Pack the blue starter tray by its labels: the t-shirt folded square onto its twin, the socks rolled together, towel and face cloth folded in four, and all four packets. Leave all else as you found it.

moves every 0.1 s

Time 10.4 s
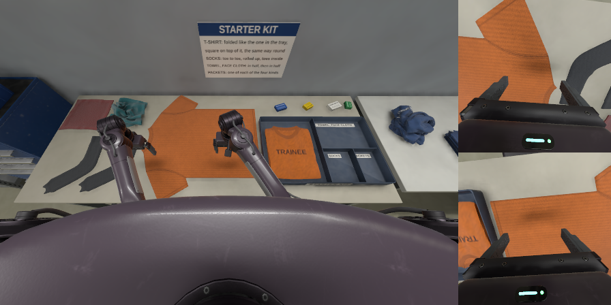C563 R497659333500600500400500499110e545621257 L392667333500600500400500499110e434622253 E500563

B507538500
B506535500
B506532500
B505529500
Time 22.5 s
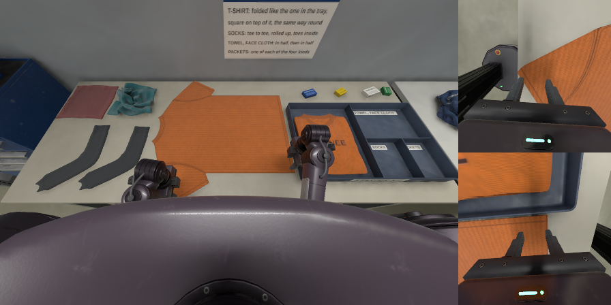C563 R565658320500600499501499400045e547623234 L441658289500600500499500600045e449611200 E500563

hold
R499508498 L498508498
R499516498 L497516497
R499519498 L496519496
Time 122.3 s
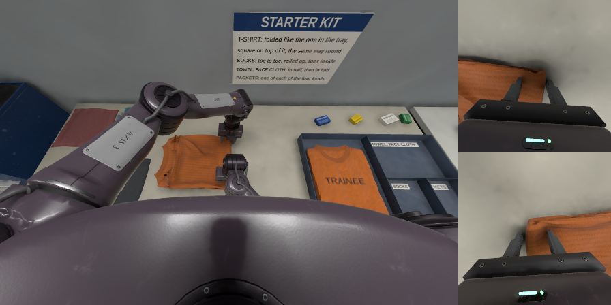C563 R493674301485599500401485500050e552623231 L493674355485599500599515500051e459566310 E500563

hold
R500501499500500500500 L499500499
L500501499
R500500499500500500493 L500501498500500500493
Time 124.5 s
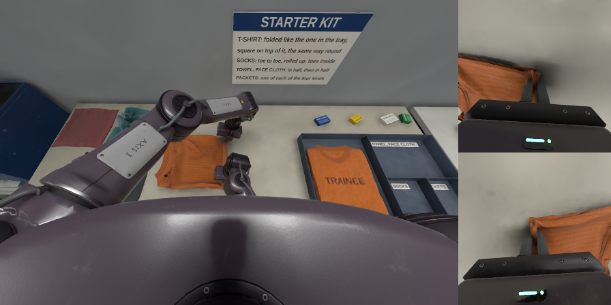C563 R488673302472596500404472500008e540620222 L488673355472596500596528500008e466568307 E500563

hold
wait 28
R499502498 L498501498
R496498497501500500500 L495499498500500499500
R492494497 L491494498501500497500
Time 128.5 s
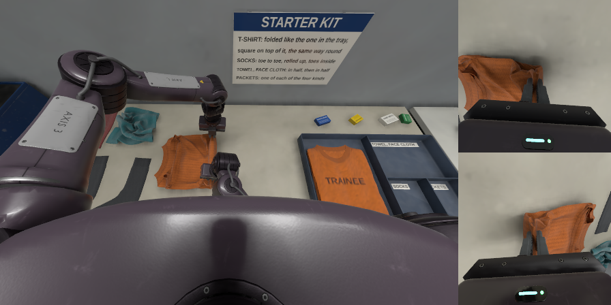C563 R475660301467594509406467497008e543621226 L475659354489599505599511501008e432552314 E500563

R496494499 L496495499500500498500
hold
L501499499
hold
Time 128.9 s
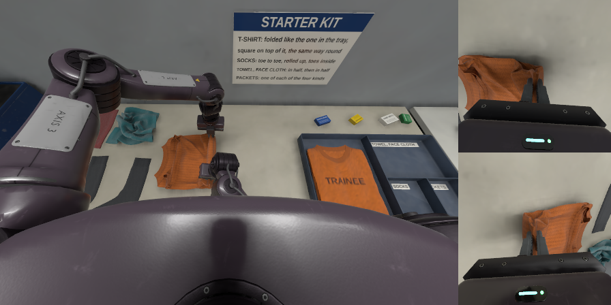C563 R474659301466593509406466497008e543621227 L474659354491599505600509501008e429551314 E500563

hold
hold
R500498499 L500498499
R501493499e499493502 L500492499e503493500
R501485499e499485502 L500485499e503486500
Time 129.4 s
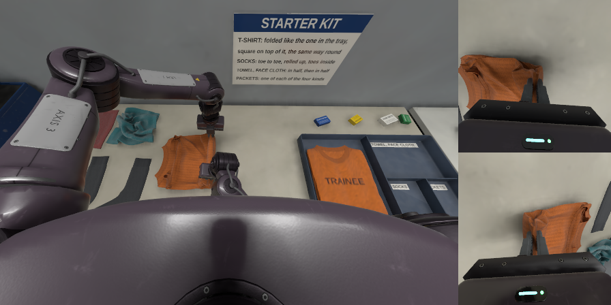C563 R474658301466594509406466497008e544622227 L474658354490599505600509501008e429551314 E500563

R500478499e500481503 L501479499e502481500
R500475498500500500500e502481505 L501476498e501480500
R501478498e500480503 L500477499e501481500
R500479499e498480501 L500478500e501481500
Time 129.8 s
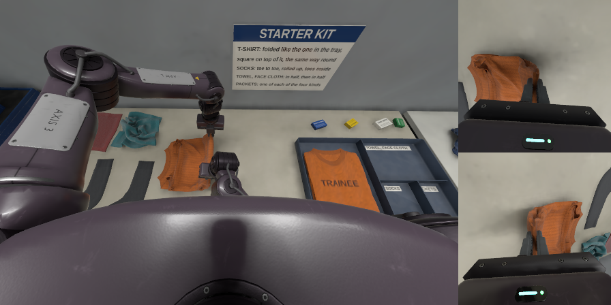C563 R474657301466594509406466497008e545623228 L474657354490599505600510501008e429551314 E500563

R500481499e497480500 L500481499e502482500
R500481499e497480500 L500481499e502483500
R500480499e498480500 L501480499e502482500
R501480499e498480500 L501480499e502482500
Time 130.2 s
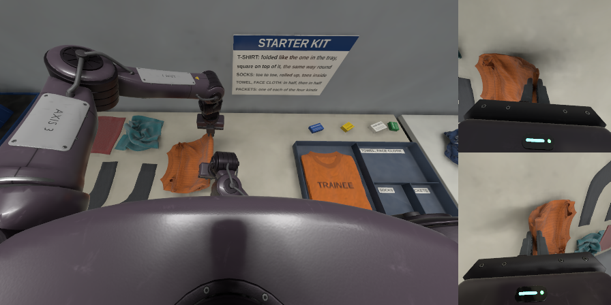C563 R474657301466594509406466497008e545623228 L474657354491599505600509501008e429551314 E500563

R501480499e498480500 L501480498e502482500
R500480499e497480500 L500481499e502482500
R500483498e496479498 L500483499e502483500
R500489498e494480495 L500488499e503488500
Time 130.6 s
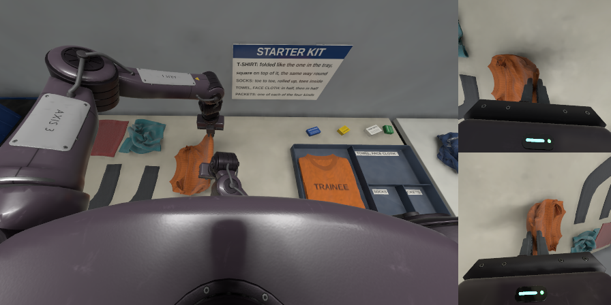C563 R474658301466594509406466497008e544623228 L474658354491599504600509501008e429551314 E500563

R501495499e495489496
R501499499e497498500
Re499501502 L501499499
hold
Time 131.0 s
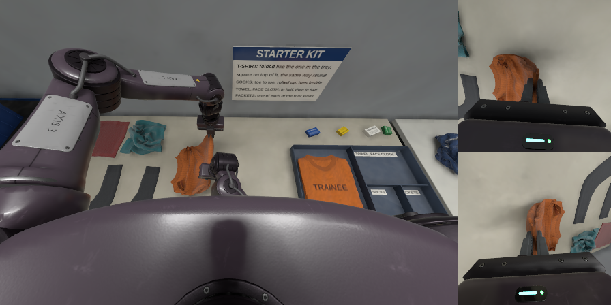C563 R474659301466594509406466497008e544621227 L474659354491599504600509501008e430551314 E500563

hold
hold
hold
hold
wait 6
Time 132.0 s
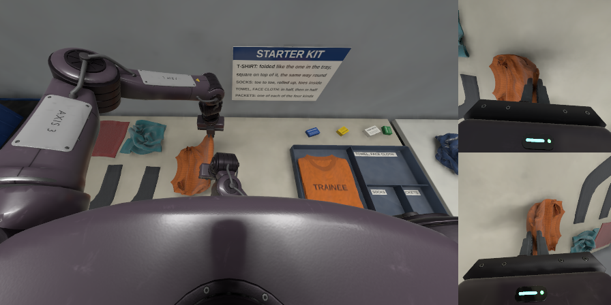C563 R474659301466594509406466497008e544622227 L474659354491599504600509501008e429551314 E500563

Re501499497
hold
Re502499495
hold
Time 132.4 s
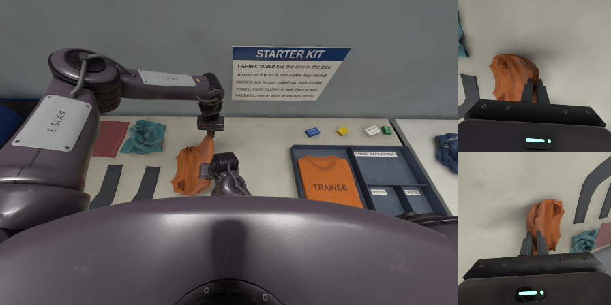C563 R474659301466594509406466497008e545621225 L474659354491599504600509501008e429551314 E500563

hold
Re500498496
Re500498496
hold
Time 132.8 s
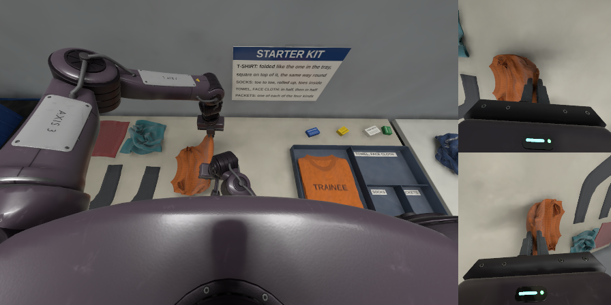C563 R474659301466594509406466497008e546621224 L474658354491599504600509501008e430551314 E500563

hold
hold
hold
R498495499502500502500 L497495499501500500500
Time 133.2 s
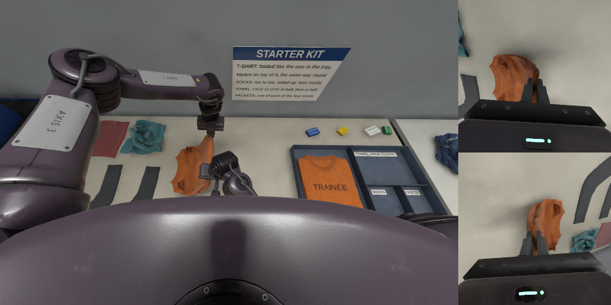C563 R474658301466593510406466497008e546621224 L474658354490599505600509501008e429551314 E500563

R495490499504500503500e501500501 L494490499502499499500
R492485498507499504500e508500504 L491485499504498498500
R491482499509499506500e515501504 L489482498504498497500
R492479499510499507500 L488479499504498497500
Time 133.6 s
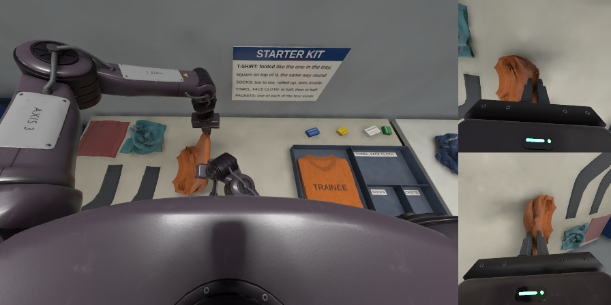C563 R471653302461590519408461493008e550622224 L469652354494599510600506504008e422547312 E500563

R493477497510498509500 L488479499504497497500
R494477497509498508500 L489479499505497497500
R494477499509499507500 L490478499505498497500
R495477499510499507500 L490477499504498497500
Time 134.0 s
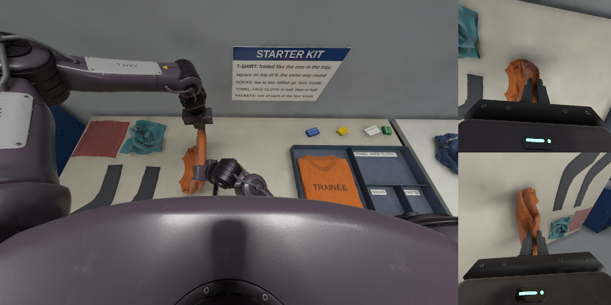C563 R468643302450581530413453485008e560622228 L464643354498599516600501508008e411542308 E500563

R497476499510498507500 L490476499504497497500
R499475500510498505500 L490476499504496497500
R500474500509497503500 L491474500504496497500
R502472501509497501500 L491472501503495496500
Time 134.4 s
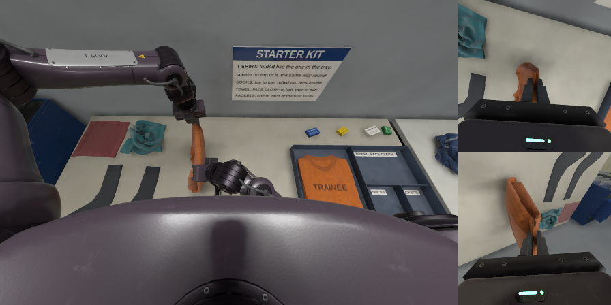C563 R467632302444573539417450475008e570621235 L460632354501598522599496514008e402537303 E500563

R502469502509497499500 L490469502503494495500
R503469503510497499500e510497531 L490468503503494496500e485487486
R503469504510497500500e509496530 L491469503503495496500e487488487
R505472504509497499500e505496522 L493472503502495496500e488491488
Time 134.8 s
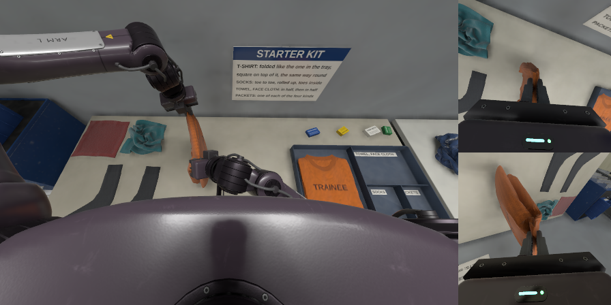C563 R468620304444568546417455466008e576619248 L456620356505596526597489520008e395532297 E500563

R505475504509497499500e502497515 L495475503502494495500
R504480504509497498500e505496515 L496480502503494496500
R505485504509497497500e505496515 L498485501503493496500
R506488505508497495500e502497512 L499488502502493497500
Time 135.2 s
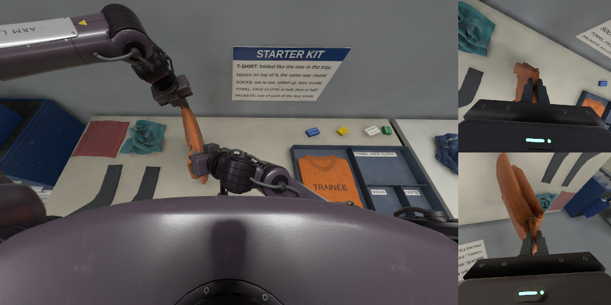C563 R471611308444564553418465456008e578617256 L454611357510595530593481530008e390530292 E500563

R508490506508497493500e498499508 L500491502501492497500
R509491506508497492500e497500506 L501492502501492497500
R510492507508497492500e498500504 L501492502502492497500
R511492507507497492500e499500502 L501491502502492497500
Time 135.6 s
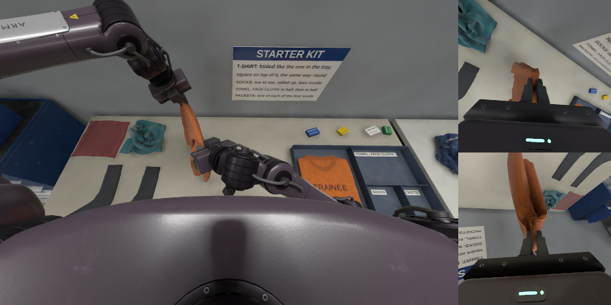C563 R474607311449564558417480449008e577617259 L454607358510594533588476540008e389530291 E500563

R513492507507497492500e499500501 L500492501502492497500
R514493507508497492500e501499501 L500493500501492497500
R515494508508497492500 L501493501501492497500
R515494509508497492500 L501494502502492497500
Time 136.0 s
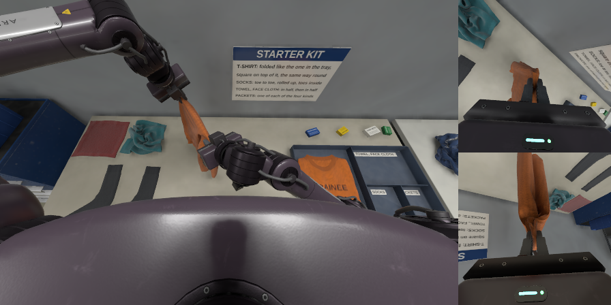C563 R479605315454563562417495444007e578616260 L453605359510593536583472549008e388530290 E500563

R514495508507498493500 L501495501502493498500
R509496505505499495500 L501497500501496499500
L501498499
hold
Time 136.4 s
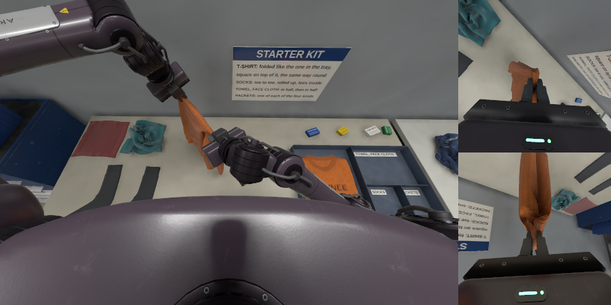C563 R482603318457562566418505442007e580615261 L454604360510592538579470554008e388530290 E500563

hold
hold
R508498503503498497500 L500497500501496498500
R514496508506497494500 L500496500501493497500
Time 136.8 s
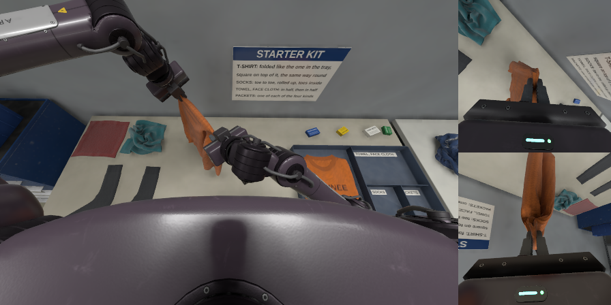C563 R485603319458561567420509441007e581615260 L453603360510592538576468556008e388530290 E500563

R516495509508497492500 L501495500501492497500
R516495509508497492500 L501495500501492497500
R515496510508497492500 L501496501502492497500
R514496510508497492500 L501496500502492498500
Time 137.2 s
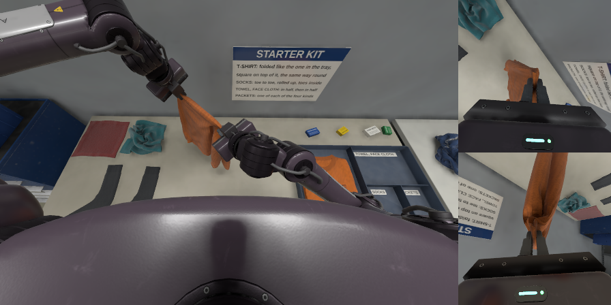C563 R490602323462559571424523440007e585612262 L453602360510591541569464563008e387530289 E500563

R514496510508497492500 L500496500501492498500
R514496509507497492500 L500496499501492497500
R512496509505497491500 L501497499502492497500
R511496509503497490500 L501497498502492497500
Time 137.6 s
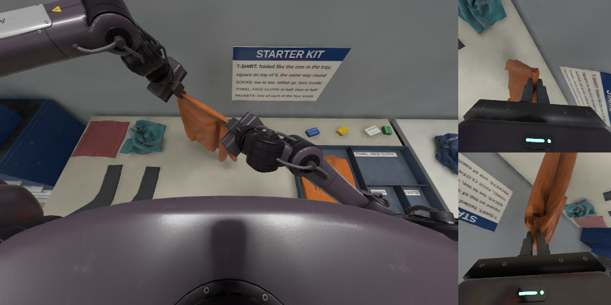C563 R496600329466557575432541439007e588610262 L453600360509589544558460571008e387531289 E500563

R511496509502497490500 L501497498502492497500
R512497509502497489500 L501496499502492497500
R512498510501497489500 L502497499502492497500
R512498511501497489500 L504497498501493497500
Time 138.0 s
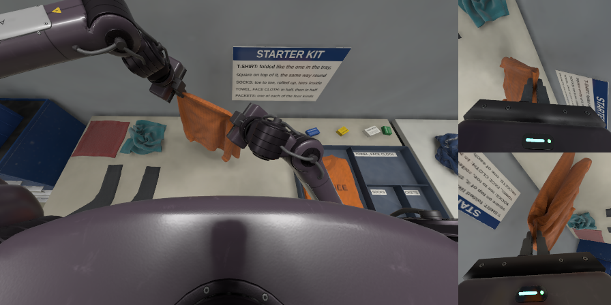C563 R501599334472560575443552436007e575619253 L454599361508588547547455576008e387531289 E500563

R512497511501497489500 L504497498501493497500
R513497511501497489500 L504497498502492497500
R512497510501497489500 L505497497502492497500
R512496510501497489500 L506497497502492497500e506495504
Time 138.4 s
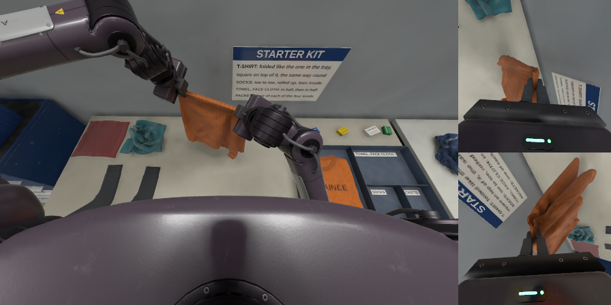C563 R505598340478563574456561435007e564622252 L456598360506587550536452580008e388531290 E500563

R512497511501497490500 L507497497501492497500e507495505
R511498511501497490500 L507497497501492497500
R511497512501497489500 L507497497502492497500
R511497512501497489500 L507497497502492497500
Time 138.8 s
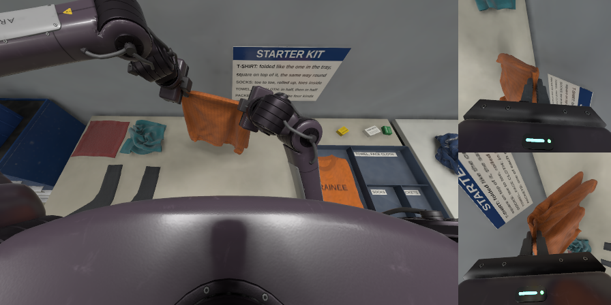C563 R510597345485566574470568433007e558622255 L459597359504585552523448582008e390529292 E500563

R511497511501497489500 L507498496501492497500
R511498511501497489500 L508498495501493497500e508493505
R511498512501496489500 L509498496502493497500e509489504
R511498512501496489500 L509497496502492497500e510491505
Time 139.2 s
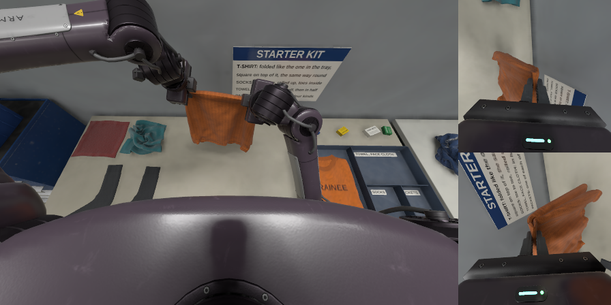C563 R514597351492567574485573433007e557620260 L462597358502584554512446583008e393526293 E500563

R511498512502497489500 L508498495502492497500e511493506
R510498512502497490500 L508498495502492497500e510492505
R508499510501497492500 L507499496501494497500e510492504
R506499506500498494500 L505499497500496498500e509493503
